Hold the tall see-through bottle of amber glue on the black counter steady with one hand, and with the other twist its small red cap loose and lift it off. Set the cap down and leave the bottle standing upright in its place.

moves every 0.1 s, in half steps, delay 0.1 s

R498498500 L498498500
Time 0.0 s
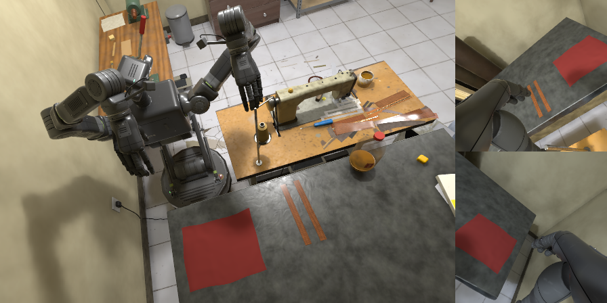C559 R420652336500600500526500403096t515488623i521606624m504606625r487607622l472604602e345644366 L493658390500600500475500597096t515512623i521394624m504394625r487393622l472396602e496663468

R498494502 L498494502
R495484503e504490501 L497482503e501488504
R495468505498500500500e502476500 L495468505498500500500e500472508
R495456505e503464505 L495456505e499456512
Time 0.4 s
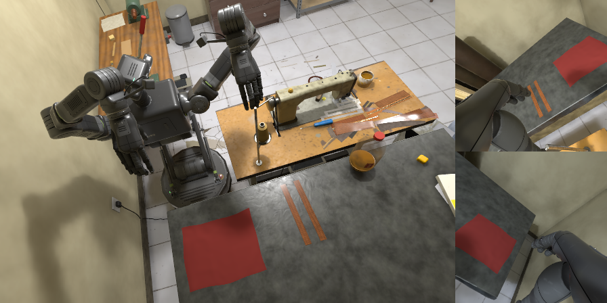C559 R420648336500600499525499403096t515488623i521606624m504606625r487607622l472604602e346641367 L493654390500600499475500597096t515512623i521394624m504394625r487393622l472396602e496660469

R497450505e508460508 L495450503e496448509
R497442503e513458513 L498442502e492442507
R498446500e511458513 L498446500e494446507
R499454496e506458510 L498454498e498450508
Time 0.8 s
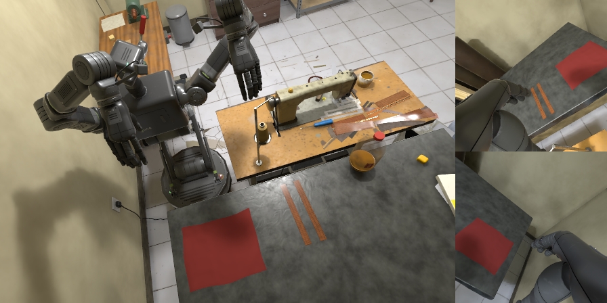C559 R420637337500600499525499403096t515488623i521606624m504606625r487607622l472604602e347632369 L492644391500600499475501597096t515512623i521394624m504394625r487393622l472396602e494649470

R499456496e504458509 L498454498e498450508
R498454498e506458510 L498452498e499450506
R497458497e503460507 L497456497e499454506
R497460497e503460505 L497458497e501456506
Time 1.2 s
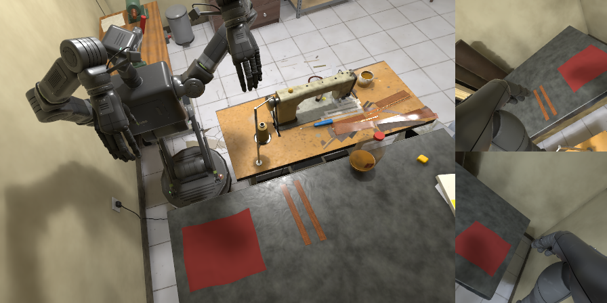C559 R420628337500600499525499403096t515488623i521606624m504606625r487607622l472604602e348624371 L492634391500600499475501597096t515512623i521394624m504394625r487393622l472396602e494638472

R497456495e505460507 L499456496e499452504
R499456496e507460508 L499456496e499452504
R499456496e507458508 L499456496e500454502
R498460498e505460505 L498458498e502456502
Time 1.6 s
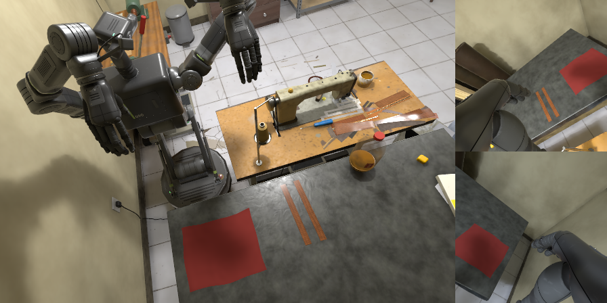C559 R420618336500600499525499403096t515488623i521606624m504606625r487607622l472604602e349615372 L492624391500600499475501597096t515512623i521394624m504394625r487393622l472396602e493628472

R499460496e505460503 L499458496e502456500
R497460495e504460501 L497458495e502456500
R497464495e500462498 L497464495502500500500e504458501
R497476495502500500500e497468493 L497474495e507468504
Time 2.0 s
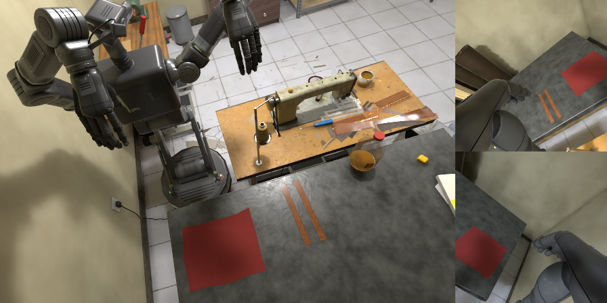C559 R420611336500600499525499403096t515488623i521606624m504606625r487607622l472604602e349607372 L492618390500600500475500597096t515512623i521394624m504394625r487393622l472396602e493619473

hold
hold
hold
hold
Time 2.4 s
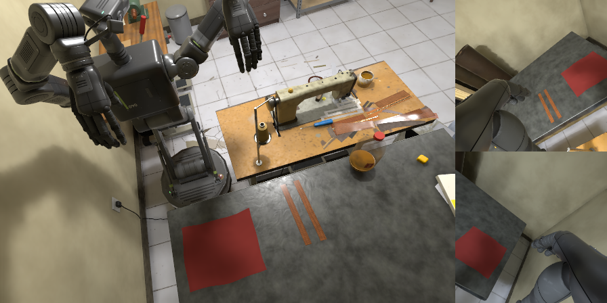C559 R420610336500600500525500403096t515488623i521606624m504606625r487607622l472604602e348605371 L493616390500600500475500597096t515512623i521394624m504394625r487393622l472396602e494617473

hold
hold
Ri500501500
Rt500495498i500507497m500503498r500501499
Rt497486493i500515491m500511494r500507496l500503498
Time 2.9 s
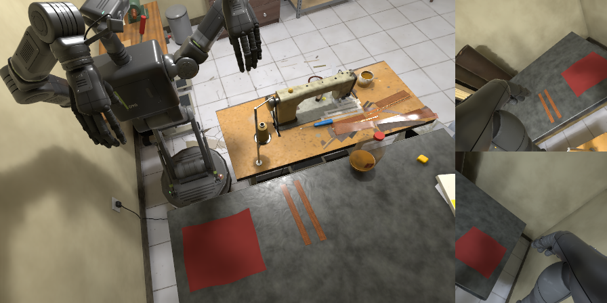C559 R420610336500600500525500403096t515487623i521607624m504607625r487607621l472604602e348605371 L492616390500600500475500597096t515512623i521394624m504394625r487393622l472396602e494617473

Rt500480487i500521486m500517489r500516491l500507495
Rt500482486i500516488m500516488r500517489l498515487
Rt501489490i500510490m500513489r500515488l498517484
Rm500508493r500510491l498513487
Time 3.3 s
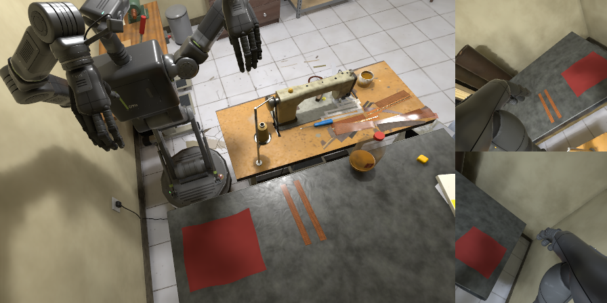C559 R420610336500600500525500403096t515466609i521627611m504624613r487623611l471614595e348605371 L493616390500600500475500597096t515512623i521394624m504394625r487393622l472396602e494617473

hold
Rr500502498
Ri500501500l499503496 Li500499500
Rl499503496 Lt500505498i500493497m500497498r500499500
Lt500513493i500485492m500489494r500493496l500497498
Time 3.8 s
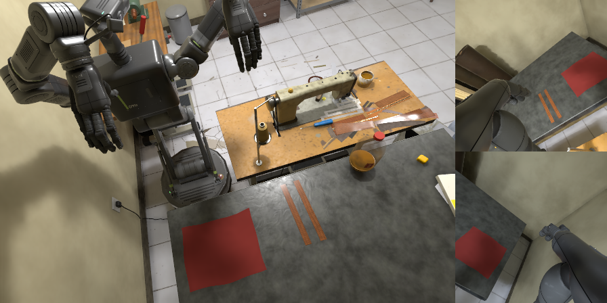C559 R420610336500600500525500403096t515464607i521630607m504630608r487631604l470623586e348605371 L493616390500600500475500597096t515513623i521393624m504393625r487393622l472396602e494617473

Lt500519488i500480487m500483489r500487492l499491494
Lt500518487i500482486m500484488r500485489l498483486
Lt499512490r500485488l498483484
Lt500505494i500494494m500492493
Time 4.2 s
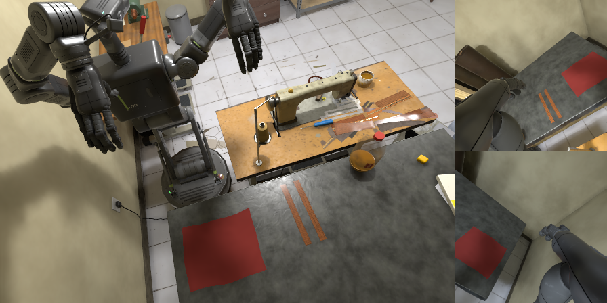C559 R420610336500600500525500403096t515464607i521630607m504630608r487631604l470623586e348605371 L493616390500600500475500597096t515534609i521373610m504375612r487376610l470380589e494617473

Lt500502497r500493494l499495494
hold
Lr500498499
R501500496500498498500
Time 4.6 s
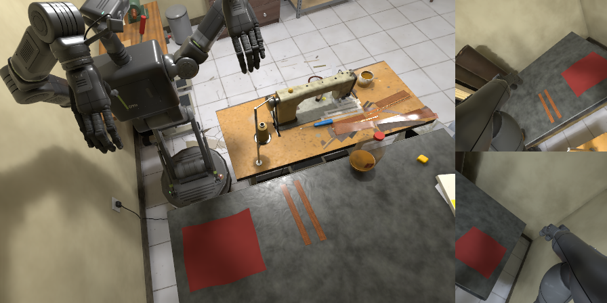C559 R420610336500600500525500403096t515464607i521630607m504630608r487631604l470623586e348605371 L493616390500600500475500597096t515536606i521370607m504370608r487369604l469375584e494617473

R506506491501496496500
R512512484501494494500
R517518479500492492500e496508489
R522524474500490490500e495510487
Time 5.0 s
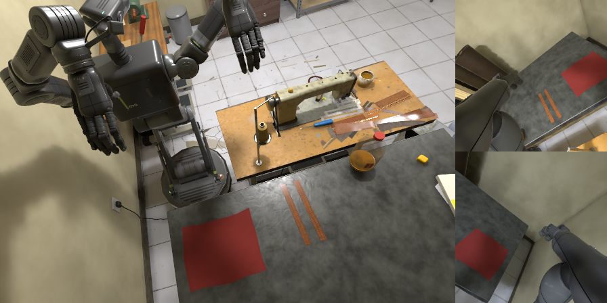C559 R422612334503600500529499404096t515464607i521630607m504630608r487631604l470623586e348606369 L492616390500600500475500597096t515536606i521370607m504370608r487369605l469375584e494617473

R529530470503488486500e494514480
R534536465504486482500e492520474
R539542462505484479500e488522471
R541550462505482477500e487526468
